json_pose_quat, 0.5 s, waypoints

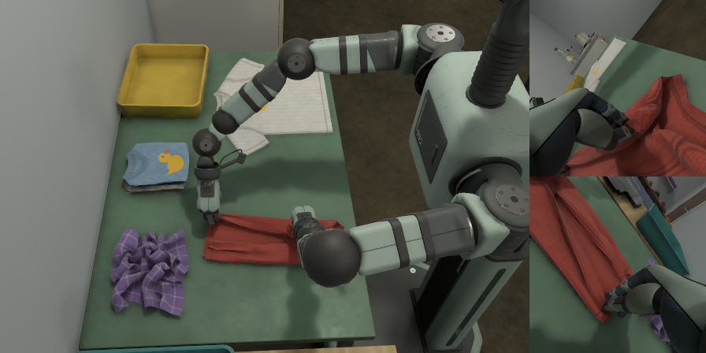R 579 -76 804, 1 0 -100, 5 100 0, 0, tips 13 34 106, 19 43 106, 6 44 106, -11 38 102. L 353 -21 815, 2 -17 -98, -7 98 -17, 0, tips 13 -28 104, 18 -40 105, 3 -38 105, -11 -38 102. Base. Camera 480 678 1920, -2 -62 -79, -100 5 -1
{"right": {"position": [0.579, -0.076, 0.804], "rotation": [0.004, 0.027, 1.000, 0.001], "gripper": 0.000, "thumb": [0.013, 0.034, 0.106], "index": [0.019, 0.043, 0.106], "middle": [0.006, 0.044, 0.106], "ring": [-0.011, 0.038, 0.102]}, "left": {"position": [0.353, -0.021, 0.815], "rotation": [0.005, -0.034, 0.996, -0.088], "gripper": 0.000, "thumb": [0.013, -0.028, 0.104], "index": [0.018, -0.040, 0.105], "middle": [0.003, -0.038, 0.105], "ring": [-0.011, -0.038, 0.102]}, "base": [0.000, 0.000, 0.000]}

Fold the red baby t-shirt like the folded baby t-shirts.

{"right": {"thumb": [0.017, 0.072, 0.086], "index": [0.015, 0.021, 0.095], "middle": [0.004, 0.033, 0.100], "ring": [-0.011, 0.039, 0.102]}, "left": {"position": [0.352, -0.028, 0.813], "thumb": [0.017, -0.059, 0.088], "index": [0.015, -0.022, 0.094], "middle": [0.005, -0.029, 0.099], "ring": [-0.011, -0.039, 0.103]}, "base": [-0.001, 0.000, 0.000]}
